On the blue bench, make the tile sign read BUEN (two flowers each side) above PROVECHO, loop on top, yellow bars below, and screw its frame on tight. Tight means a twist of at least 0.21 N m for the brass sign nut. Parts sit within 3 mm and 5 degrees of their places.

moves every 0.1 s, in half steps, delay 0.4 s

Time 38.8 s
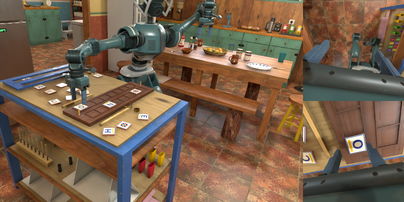C526 R421624492500600501582500443066e421577567 L599568654500600500427500432110e608530726

R409522546498514501500
R436538533500510500500
R462546518500506500500
R484538508
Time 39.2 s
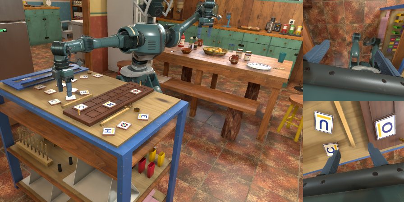C526 R398622503500600500575500433066e408577578 L599568654500600500427500432110e608530726

R495522503
R500508500
R500502500
hold
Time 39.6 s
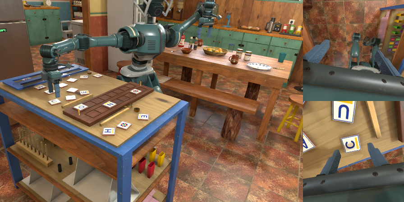C526 R386631510500600500570500429066e404576583 L599568654500600500427500432110e608530726

R500500500
R500502500
R500510500
R498518501
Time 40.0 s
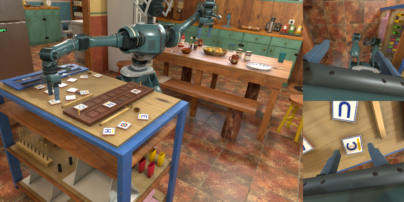C526 R386633510500600500570500429066e404576583 L599568654500600500427500432110e608530726

R498524501501502502500
R498526501
R500520500
R500512500500500500474
hold
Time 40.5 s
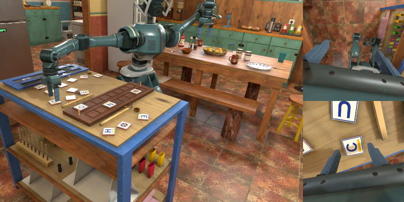C526 R386635510499600500570500429066e404577582 L599568654500600500427500432110e608530726

R500502500
hold
hold
hold
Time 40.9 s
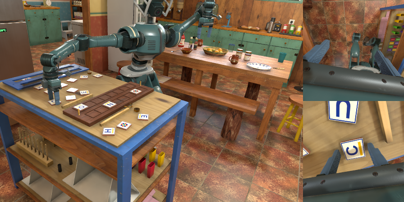C526 R386639510499600500569501428056e404577582 L599568654500600500427500432110e608530726

R500498500
R500490500
R500478500500498500500e496504502
R504454500500492500500e495502504
R509434500500482500500e497500504
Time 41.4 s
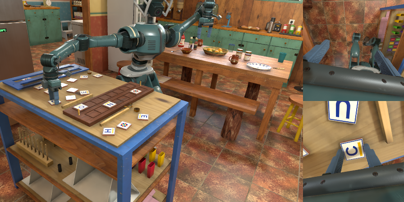C526 R386639510499600500569501428049e404577582 L599568654500600500427500432110e608530726

R521434501500464500500
R532448502500446500500
R538470501500432500500
R543488502500424500500
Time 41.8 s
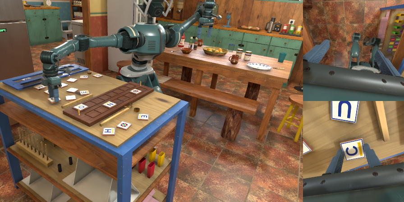C526 R387630510499600500574501433049e404577583 L599568654500600500427500432110e608530726

R546498502500422500500
R546500502500422500500
R546500502501420497500
R546500502501420497500
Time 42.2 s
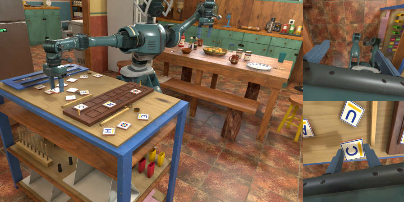C526 R393622510499600499595501469049e403576584 L599568654500600500427500432110e608531726

R544500503500422500500e499506498
R546500502500420500500e500508496
R546500502499420498500
R546500502499420498500
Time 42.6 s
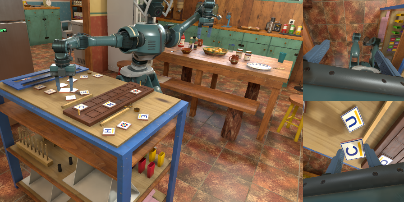C526 R403622511500600500596500529049e402576585 L599568654500600500427500432110e608531726

R544500503500422500500
R546498502500422500500
R544498503500422500500
R544500503500420500500
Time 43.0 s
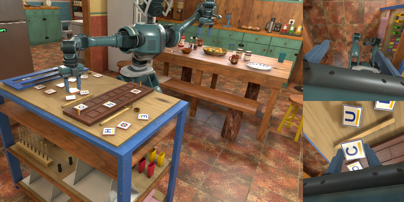C526 R413622511500600499562500579049e402576585 L599568654500600500427500432110e608530726

R546500502500420500500
R545500501500420500500
R543500502500422500500
R544500503500424500500
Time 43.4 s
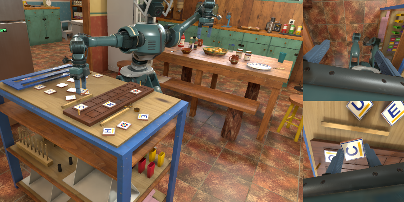C526 R423622512500600500506500600049e404576583 L599568654500600500427500432110e608530726

R539504503500428500500
R535510503500438500500
R525524501500458500500
R513536500500474500500
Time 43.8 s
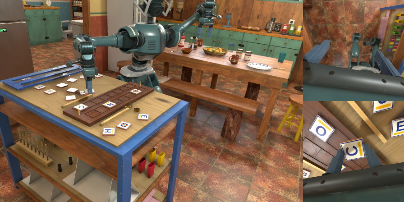C526 R433622512500600500448500585049e406576580 L599568654500600500427500432110e608530726

R504532500
R502520499500498500500
R500508500
hold
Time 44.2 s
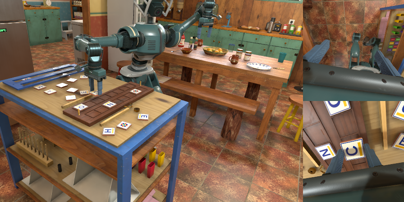C526 R440626512500600501418499558049e407577579 L599568654500600500427500432110e608530726

hold
hold
R500506500498500501500
R502510499
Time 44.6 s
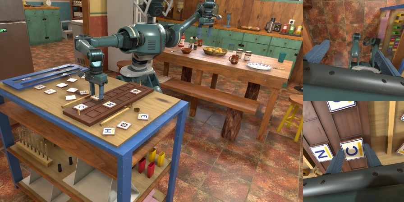C526 R440630512500600501417499555049e407577579 L599568654500600500427500432110e608530726

R502512499
R500512500
R500510500
R500508500
R500506500
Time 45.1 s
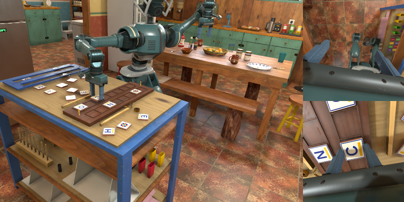C526 R440631512499600500416499555049e407577579 L599568654500600500427500432110e608530726

R500504500
hold
hold
R500500500500500500511
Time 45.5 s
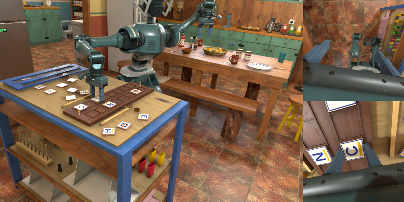C526 R440634512499600500417499555049e407577579 L599568654500600500427500432110e608530726

hold
hold
hold
R500496500
R500486500
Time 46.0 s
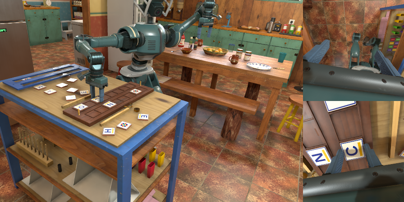C526 R440634512499600500417499555057e407577579 L599568654500600500427500432110e608530726

R498468501500504500500
R495450507500512500500
R487450515500526500506
R480464523500546500500e481502520
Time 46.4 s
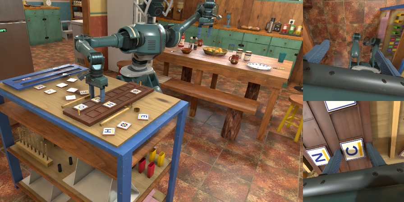C526 R440633512499600500417499555060e407577579 L599568654500600500427500432110e608530726

R475482532500562500500e475504527
R470494539502572499500e471500536
R466500541502578499500e471498541
R466502541500580500500e472498543
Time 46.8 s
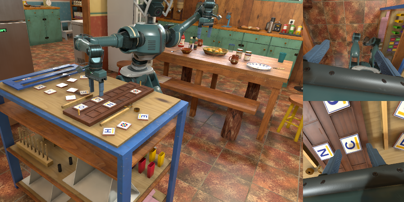C526 R438623514499600500426500567066e405576582 L599568654500600500427500432110e608531726

R468502540500578500500e473502544
R466500541502580499500
R466500541502580499500
R469500542502580499500
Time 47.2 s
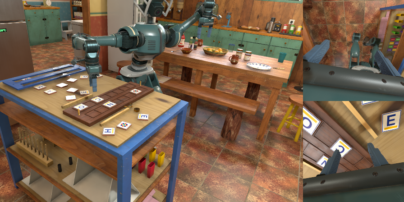C526 R431622524499600500480500598066e398576591 L599568654500600500427500432110e608531726

R468500540500580500500e481500544
R466500541500580500500e481502549
R467504538500574500500e483502548
R472512534502566499500
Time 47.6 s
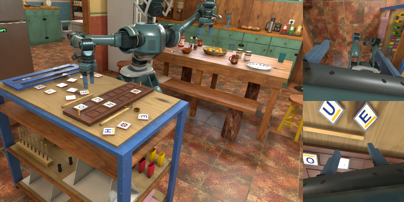C526 R425622532500600500533500594066e393575601 L599568654500600500427500432110e608530726

R479528526502552499500
R486542518500534500500
R494542510500518500500
R497530504
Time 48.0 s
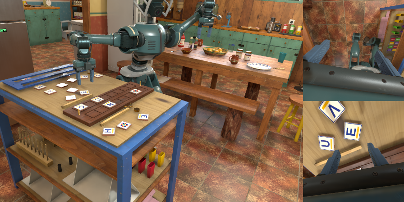C526 R417623542500600500583500556066e390576611 L599568654500600500427500432110e608530726

R500516500
hold
hold
hold
